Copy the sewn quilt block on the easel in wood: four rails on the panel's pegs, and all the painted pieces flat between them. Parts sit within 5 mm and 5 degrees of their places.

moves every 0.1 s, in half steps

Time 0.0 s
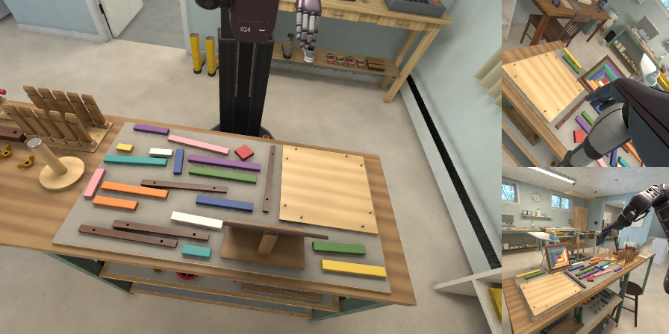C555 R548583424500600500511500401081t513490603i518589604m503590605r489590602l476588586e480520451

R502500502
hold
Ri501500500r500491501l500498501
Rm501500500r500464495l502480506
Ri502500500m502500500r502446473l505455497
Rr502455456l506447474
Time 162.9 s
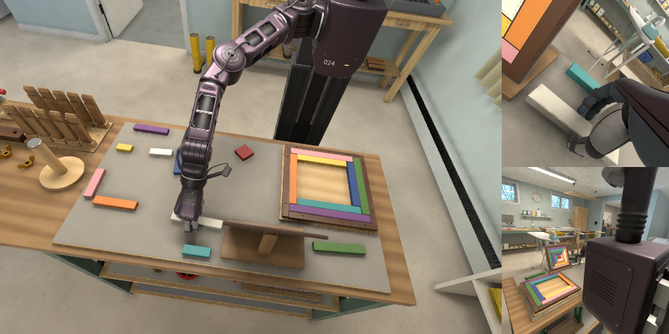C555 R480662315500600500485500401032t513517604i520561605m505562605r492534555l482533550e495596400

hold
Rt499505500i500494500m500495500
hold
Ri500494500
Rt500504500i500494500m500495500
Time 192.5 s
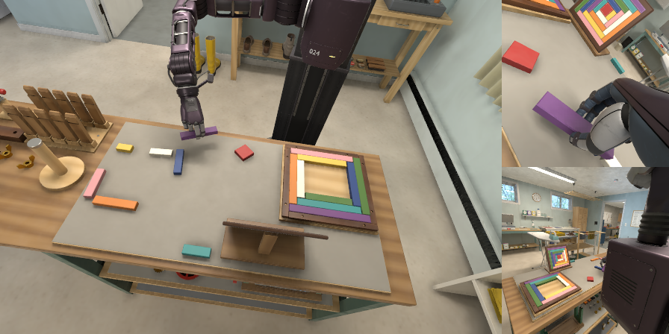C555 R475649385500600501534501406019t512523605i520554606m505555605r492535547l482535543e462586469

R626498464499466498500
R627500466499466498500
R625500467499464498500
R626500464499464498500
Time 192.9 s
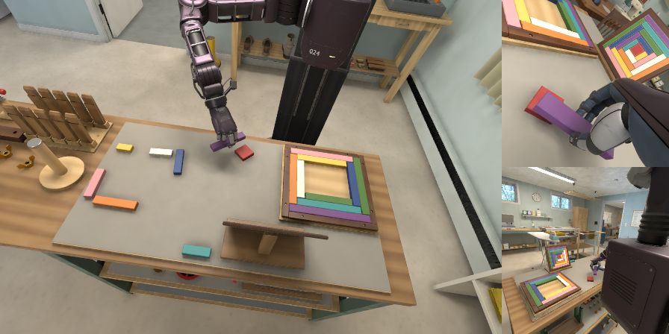C555 R500649378501600501556500417019t512523605i520554606m505555605r492535547l482535543e465586456

R624500465502466499500
R627500466502466499500
R627498466500466500500
R625500467499466498500
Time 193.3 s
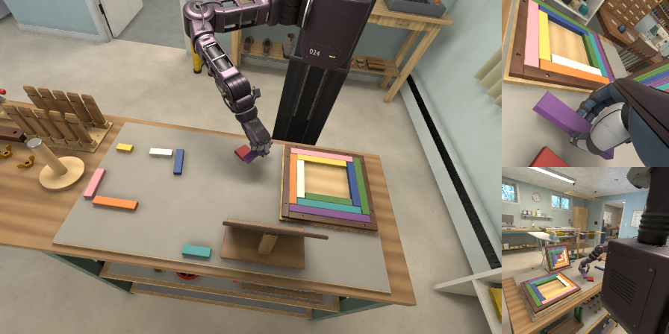C555 R525649371501600502574501432019t512523605i520554606m505555605r492535547l482535543e472588438

R624500465499466498500
R625502467500464500500e575464402
R625502467500464500500e583462407
R624502465498466501500
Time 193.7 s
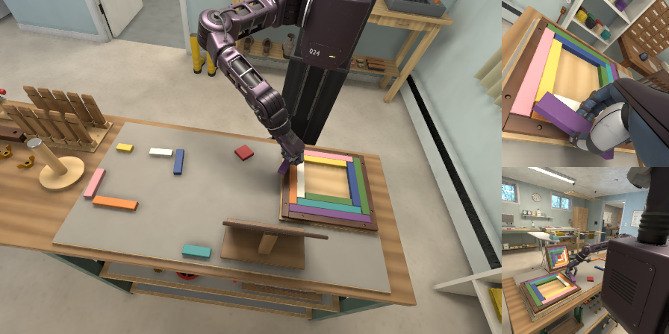C555 R549649364501600502588500452019t512523605i520554606m505555605r492535547l482535543e486584420

R625506467500466500500
R623506466499466498500
R617510468499468498500e604530443
R610512471500470500500
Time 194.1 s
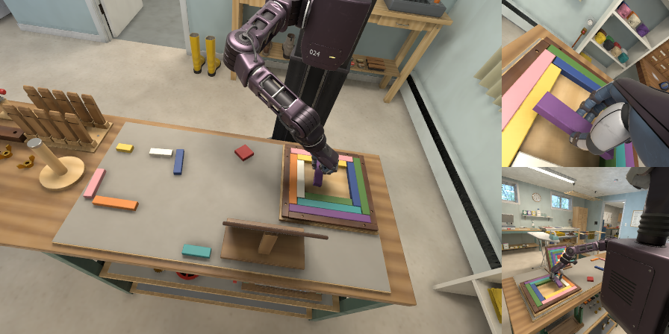C555 R573651357501600503596500474019t512523605i520554606m505555605r492535547l482535543e506591406

R587510479498478501500
R562508486498484501500
R532504493
hold
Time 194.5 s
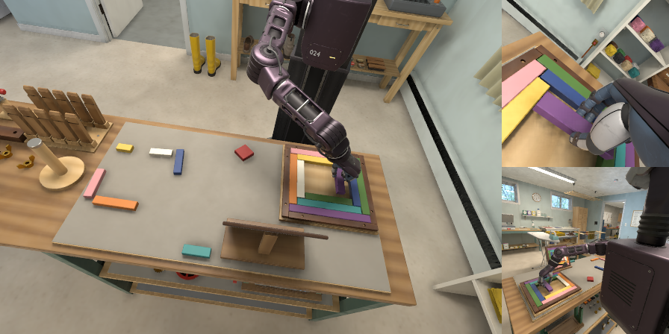C555 R586653353500600503599500486019t512523605i520554606m505555605r492535547l482535543e520595401

R500500500499500498500
hold
hold
hold
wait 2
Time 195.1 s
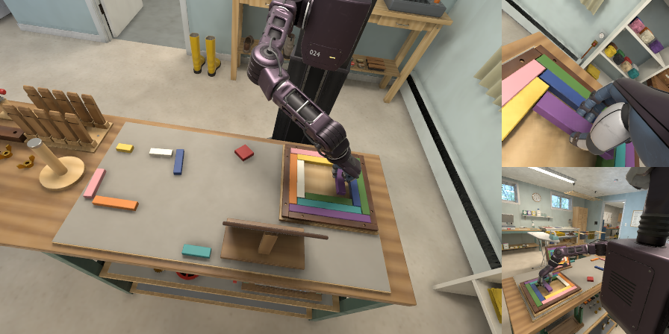C555 R586653353501600502599500486019t512523605i520554606m505555605r492535547l482535543e520595402

R499498503
hold
hold
hold
R501506502501500502500
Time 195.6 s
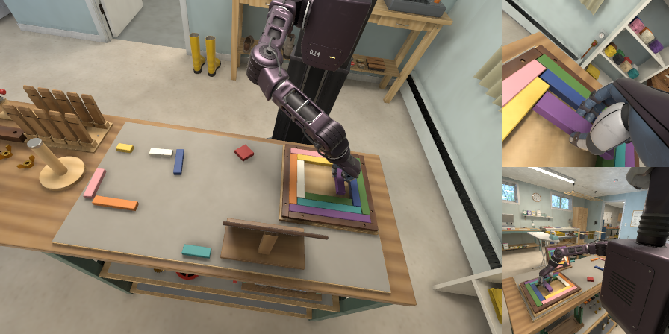C555 R586653353501600502599500486019t512523605i520554606m505555605r492535547l482535543e520595402

R501512502503498501500
R501520502503498501500
R503524501
R501522502
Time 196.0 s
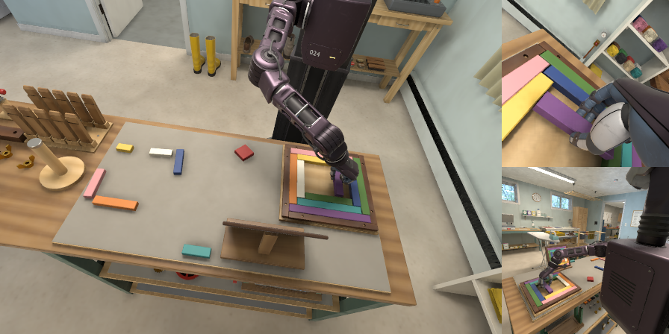C555 R586656353500600504599500487019t512523605i520554606m505555605r492535547l482535543e521598402

R501518502t502515496i498491497m500494498r500501500
Rt501505499i499497499m500498499
Rt500499500i500501500m500501500r500499500
Rt500497500i501503500m500503500r500499500
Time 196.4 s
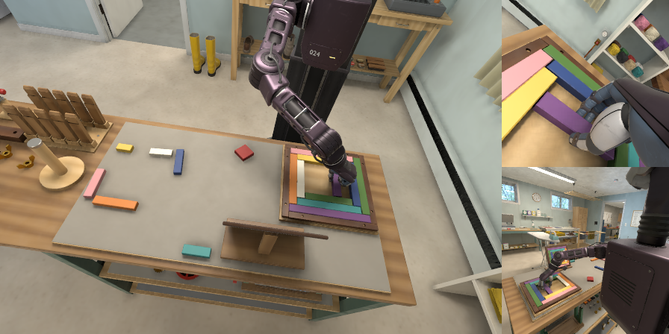C555 R586659353500600504599500487021t512522605i520555606m505556605r492535547l482535543e521599402

Rt500495500i500505500m500505500
Rt500494500i500508500m500507500r500500503l500499501
Rt500496500i500505500m500504500r500499503l500498505
Rt500499500r500499506l500499504
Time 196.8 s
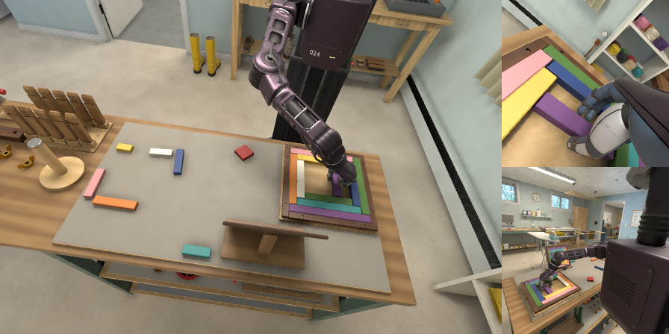C555 R586659353500600504599500487033t512517605i520562606m505562605r492534549l482534544e521599402

R503500501499500498500
R501498502495498485500l501500501
R499496503492498471500r500501503l500500501
R499494503489498461500r500500502l501499502
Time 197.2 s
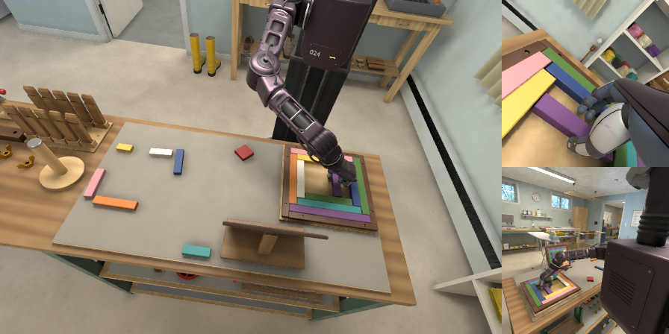C555 R586658353509600501599491488032t512517605i520562606m505562605r492533554l482533548e518603403

R507494501491498460500e475548522
R520496500494496467500l500500501
R530496498497498477500l500500501
R537498499497500488500
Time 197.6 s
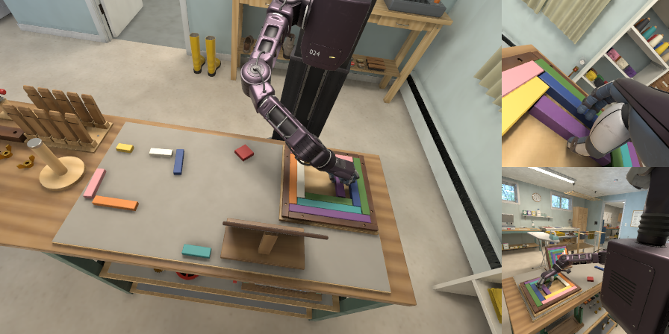C555 R589657353531595497594468490032t512517605i520562606m505562605r492533555l482533549e516611407

R532498499
R524500500
R515500500500500500500
hold
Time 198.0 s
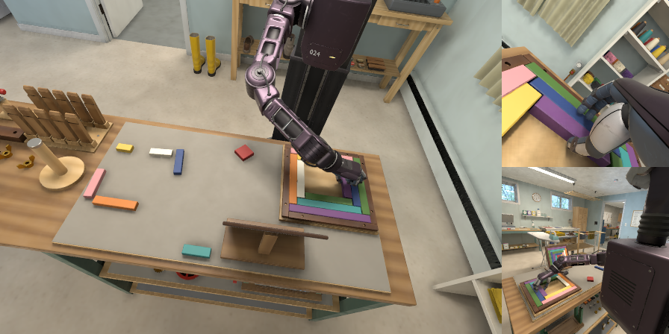C555 R594657353533594496594466490033t512517605i520562606m505562605r492533555l482533550e519612406

hold
hold
Rt501501499
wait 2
R503498503t500502500
Rt500502500
hold
R503500501
Rt501503500
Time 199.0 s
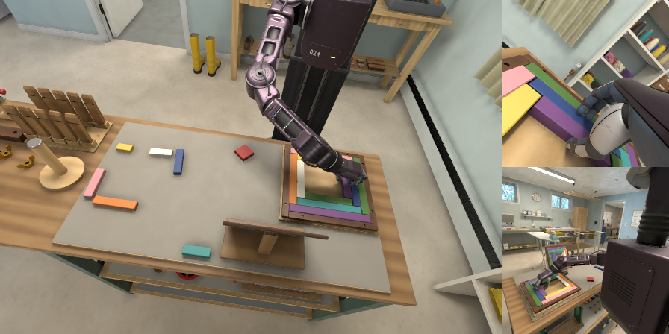C555 R594657353533594496594466490034t512516604i520562606m505562605r492533555l482533550e519612406

R501500502
R495498502
R493494503501500502500t500503500
R495484502501500508500
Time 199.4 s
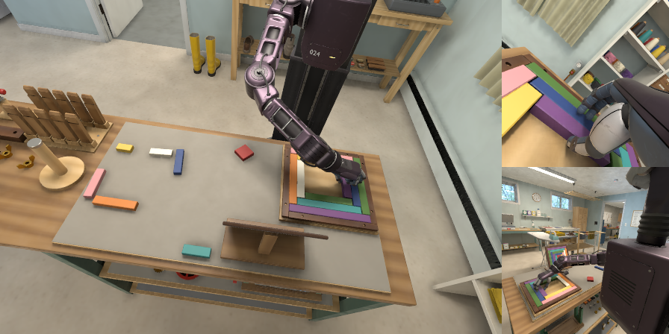C555 R593657353533594496594467490031t513518604i520562606m505562605r492533555l482533550e518612406

R501470502503500521500t500499500
R507458501504500533500
R493458503504504533500i500499499m500499500e504418479
R465470511503514521500
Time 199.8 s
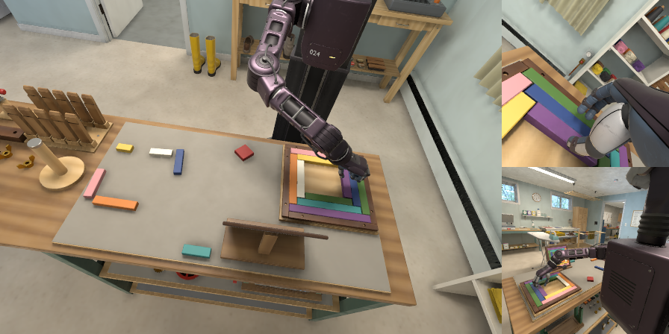C555 R593650353516599498598484489032t513518604i520562606m505562605r492533555l482533550e519600402

R425484518501526508500
R395490524500534504500
R379490527500540504500e392450547
R376490531502542504500e398444556
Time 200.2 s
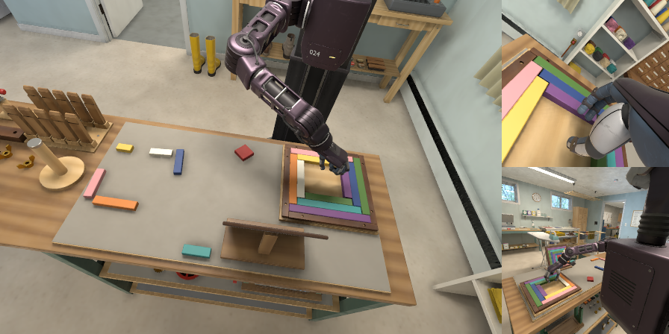C555 R574648357510599496594489468031t513517604i520561605m505561605r492533555l482533550e501591409

R376494531503542503500e406450563
R378496530504542505500e418456567
R379498527502542505500e428462569
R377500528502542505500e434464573
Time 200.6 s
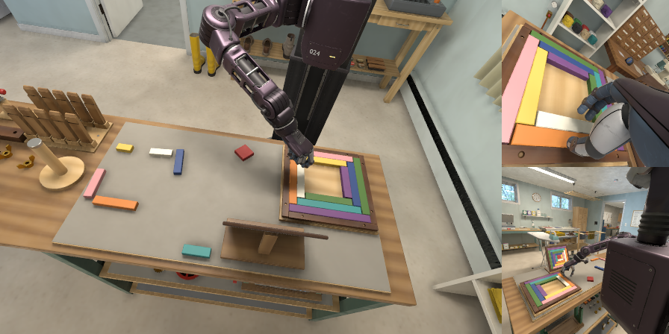C555 R549647362507600495581492442031t513517604i520561605m505561605r492533555l482533550e484581422

R377500528503542503500e441472574
R379500527503540503500e446480576
R377500528504542505500e452488576
R379500527504542505500e456494578
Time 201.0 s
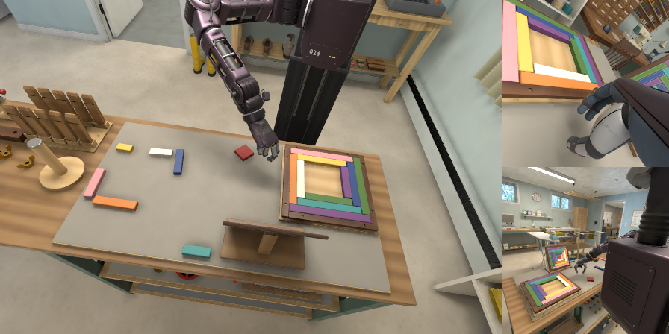C555 R524647368503600495562494422031t513517604i520561605m505561605r492533555l482533550e473577437

R377500528504542505500
R376500526503542503500e465518579
R376502526505542502500
R376502526505542502500
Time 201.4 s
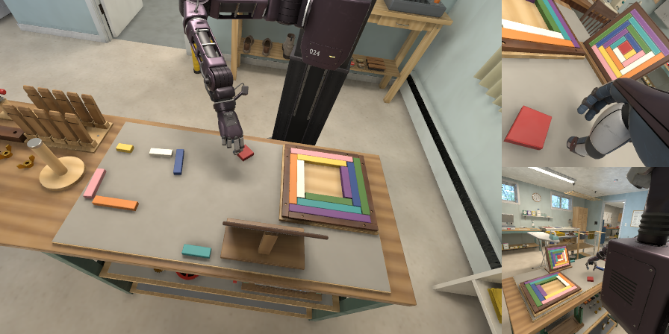C555 R499648373501600497537497407031t513517604i520561605m505561605r492533555l482533550e466579452

R376500526503542503500
R379500527503542503500
R377502528503542501500e491504545
R375502529501542502500e494502540
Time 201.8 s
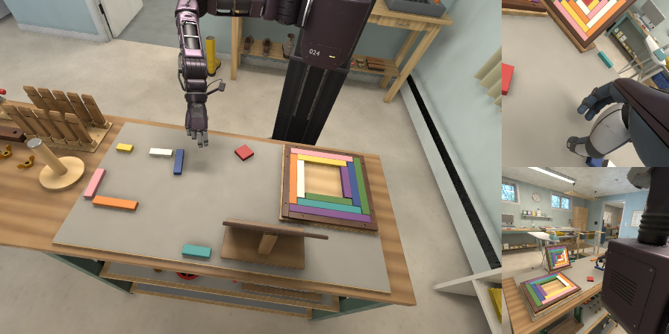C555 R474648378500600500509500400031t513517604i520561605m505561605r492533555l482533550e463581463

R376502526501542502500
R376504526501542502500
R376506526500542500500
R377508528498542501500
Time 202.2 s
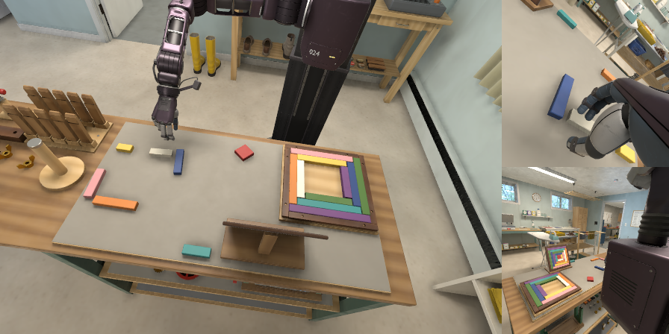C555 R449649384500600500480500402031t513517604i520561605m505561605r492533555l482533550e462582468

R380508526499540503500
R389510525501538502500e504504485
R406508519501532502500
R429506514499524503500
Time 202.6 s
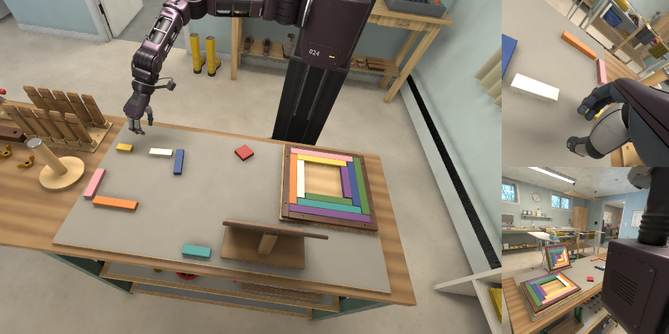C555 R426651389500600500456500410031t513517604i520561605m505561605r492533555l482533550e463584467

R458506508499514503500
R483502505
R496498502500502500500
hold
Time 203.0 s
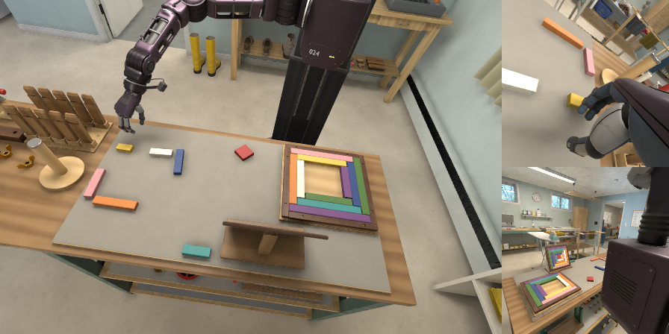C555 R420652390500600500450500413031t513517604i520561605m505561605r492533555l482533550e463585465

hold
R504500500 B500499501
B501494507
B504485519
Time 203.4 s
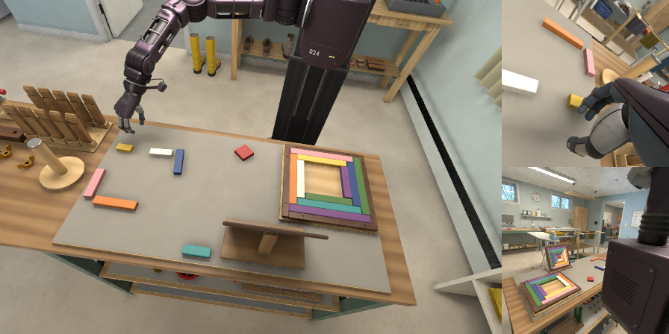C555 R421652389500600500450500413031t513517604i520561605m505561605r492533555l482533550e462585464

B507473534
B510462548
B512453559
B514448565
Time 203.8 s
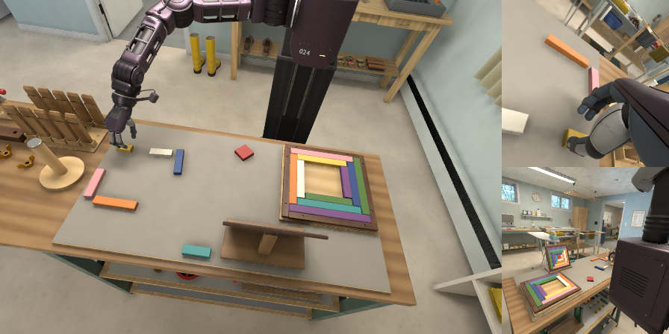C555 R418652370500600500461500408031t513517604i520561605m505561605r492533555l482533550e451585450

B515445568
B515446567
B514448565
B512454558
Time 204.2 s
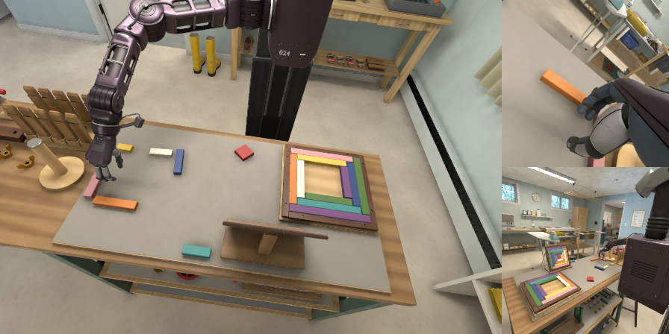C555 R419652341500600500480500402031t513517604i520561605m505561605r492533555l482533550e436585425

B509462548
B507472535
B504483521
hold
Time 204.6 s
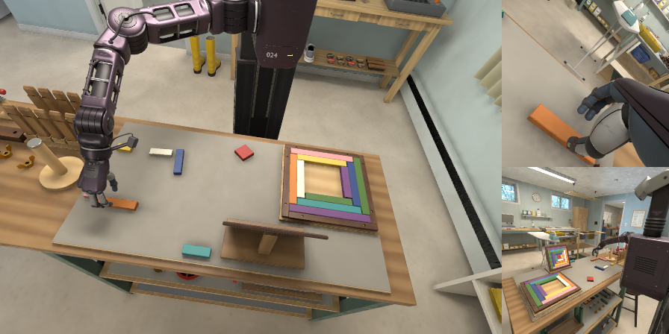C555 R422652324500600500491500400031t513517604i520561605m505561605r492533555l482533550e430585410

hold
hold
hold
hold
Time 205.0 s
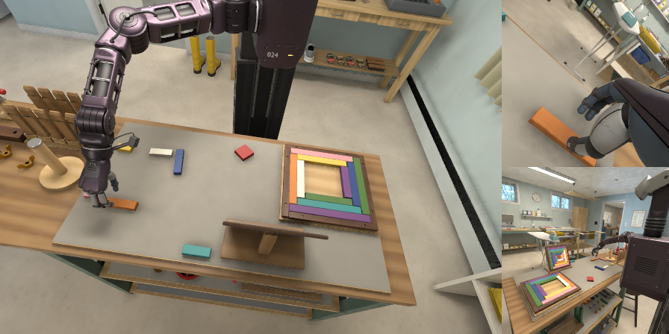C555 R423652324500600500491500400031t513517604i520561605m505561605r492533555l482533550e430585410

hold
hold
hold
R496508506500502500500
R492516508
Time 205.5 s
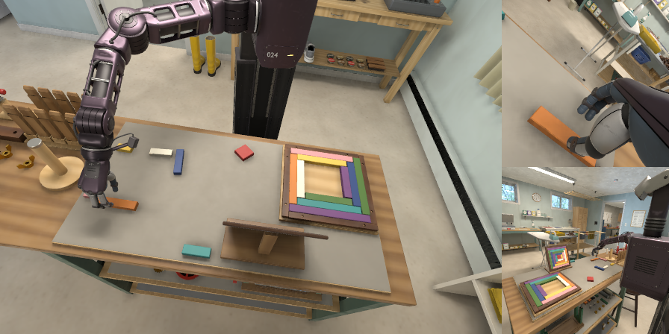C555 R423653324500600500490500400031t513517604i520561605m505561605r492533555l482533550e430585410

R492514508
hold
hold
hold
hold
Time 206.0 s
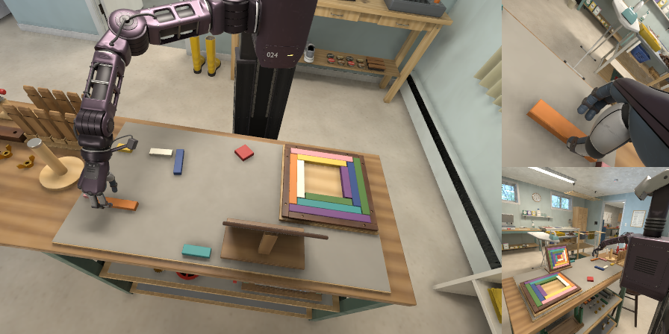C555 R421655325500600500490500401031t513517604i520561605m505561605r492533555l482533550e430586410

R502512500
R504526500
R504534500
R502530502
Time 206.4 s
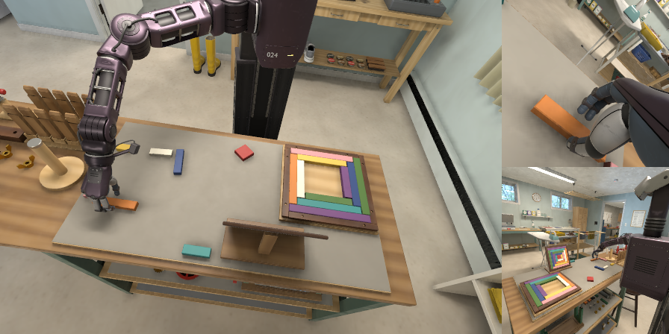C555 R421660325500600500490500401031t513517604i520561605m505561605r492533555l482533550e431588409

R502520502
R502512502
hold
hold
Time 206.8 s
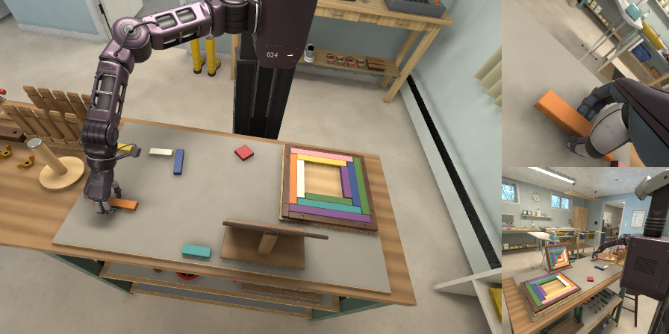C555 R421662325500600500490500401031t513517604i520561605m505561605r492533555l482533550e432590408

hold
Rt500505500i500496500m500495500
hold
Rm500495500
Rt500504500i500496500m500495500
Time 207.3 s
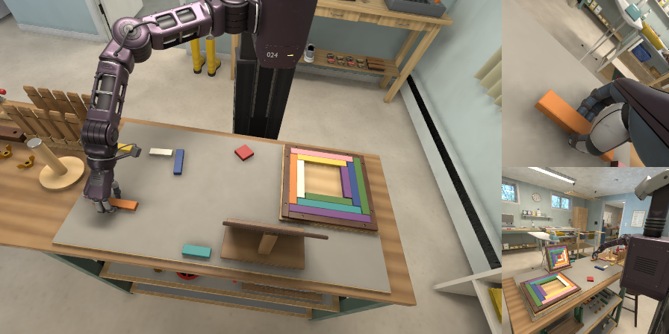C555 R421662325500600500490500401023t513521604i520557605m505556605r492533555l482533550e432590408

Rt500504500m500495500
Rt500499500i500496500m501500500
Rt500503499i499500500m500498499
Rt500510497i499497499m500495498r500501499l500500499
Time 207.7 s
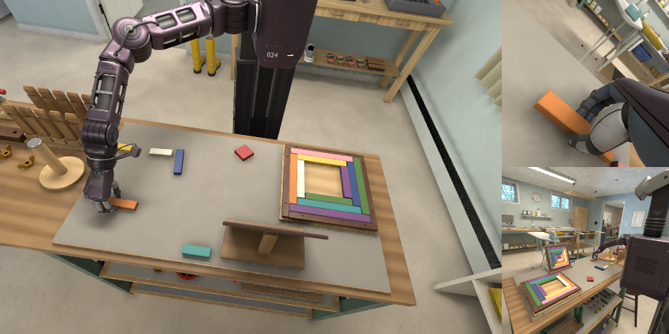C555 R421662325500600500490500401022t513521605i520555605m505555605r492533555l482533550e432590408

Rt501518495i499495498m499492497r500500497l501500498
Rt501519495i499492498m499491497
R502490502m500491496l501500498
R502476502t501517495r500500498l500500498
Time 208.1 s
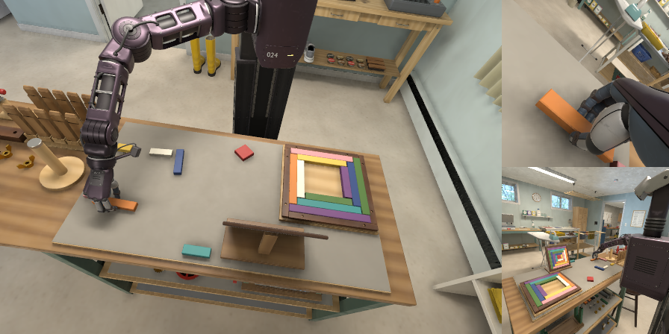C555 R421661325500600500490500401019t513524604i520555605m505555605r492533553l483533547e431590408

R506458502m500490496r500500498
R512446506r500500498l500500498
R512450506
R508470504r500500498l500501498
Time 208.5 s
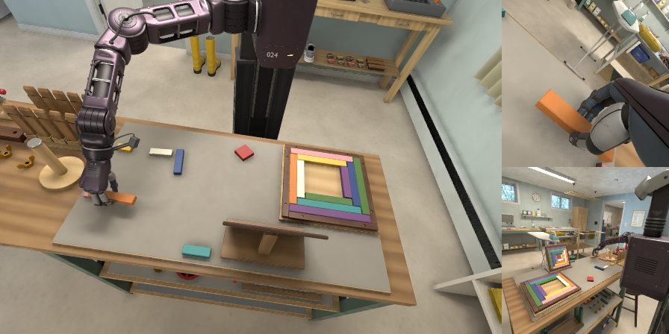C555 R423652326500600500490500401019t513524604i520555605m505555605r492533551l482533545e429586411

hold
hold
Rr500501498l500501499
R508498504
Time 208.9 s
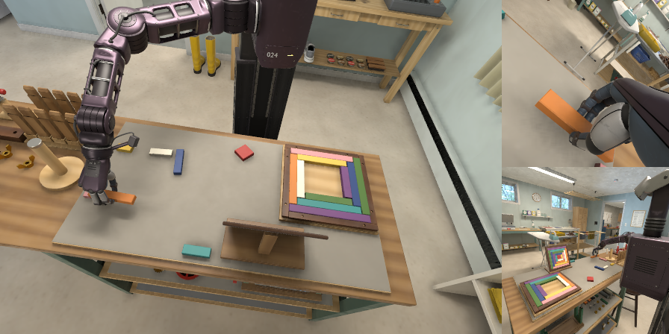C555 R423652325500600500490500401019t513524604i520555605m505555605r492534549l482534544e429585412

R532494511
R564490517
R598486524r499501499l500501499
R620486530
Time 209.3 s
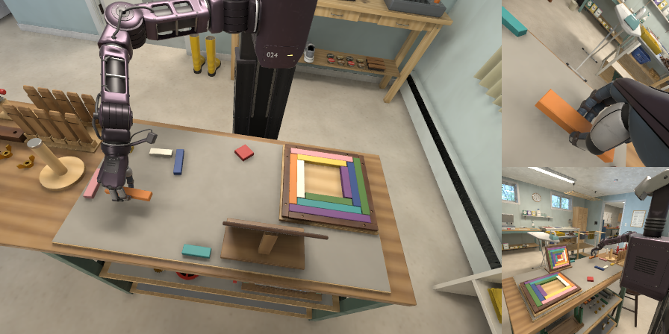C555 R436650329500600500490500401019t513524604i520555605m505555605r492535548l482535543e428584414

R631488532502500498500
R631490532
R633494532500498498500
R633496532r500501500
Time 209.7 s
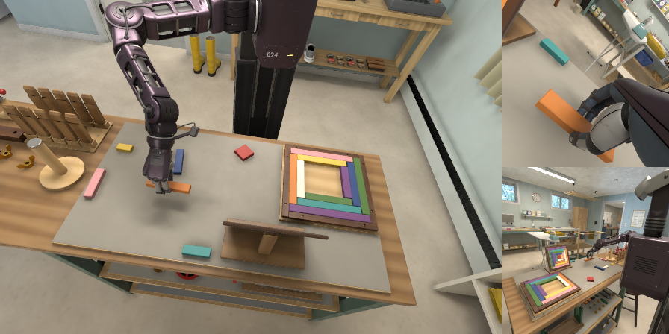C555 R462649335500600500491500400019t513524604i520555605m505555605r491535547l482535543e428583413

R631498532500498498500e531494455
R633500530e537494447
R632500530e545494441
R633502532502498498500e553500437
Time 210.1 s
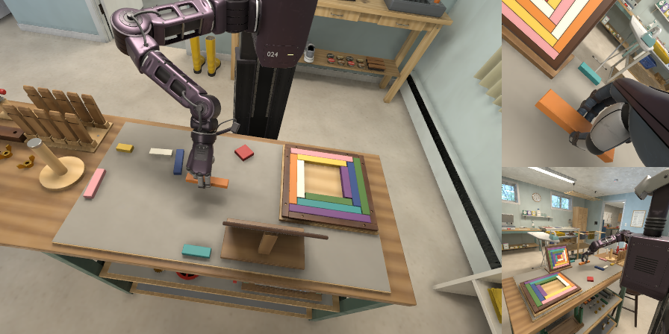C555 R488649341501600500491500400019t513524604i520555605m505555605r491536547l482535543e435582403

R631500532e565500433
R633500534500498498500e579494429
R631500532e591492430
R631498532500498498500e601484434
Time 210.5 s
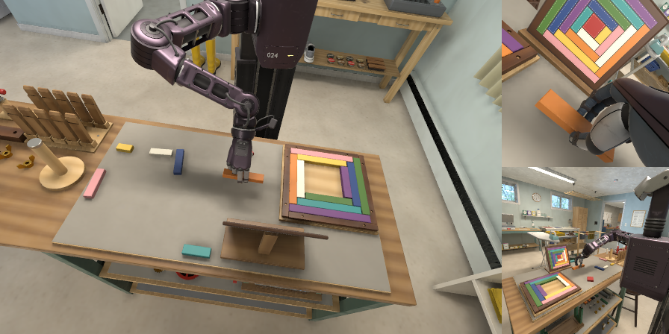C555 R514649347502600500492500400019t513524604i520555605m505555605r491536547l482535543e450581389

R635500534e619474436
R631500532e631462446
R631502532e645458456
R631504532e652456473
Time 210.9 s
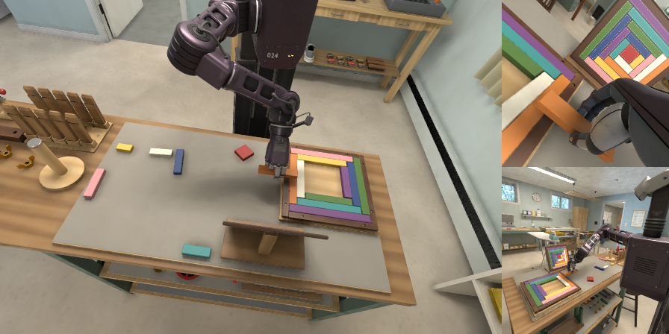C555 R540650353503600500493501400019t513524604i520555605m505555605r491536547l482535543e476575378

R633504534e648472485
R629508534500498500500e636498496
R625510532e618518502
R614514528500498498500e600534508
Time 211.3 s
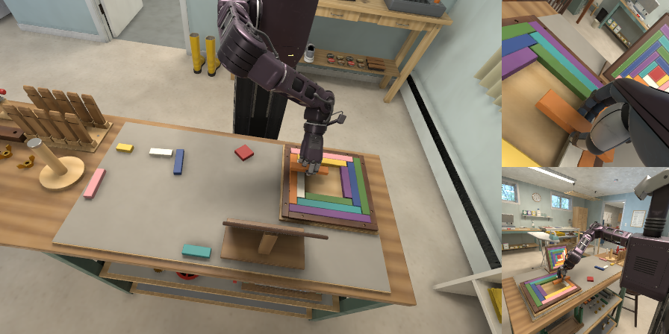C555 R565652359502600501493501400019t513524604i520555605m505555605r491536547l482535543e504573376

R590512524e572546507
R562510519e542548505
R532504511e520530502
R512500504e504516500
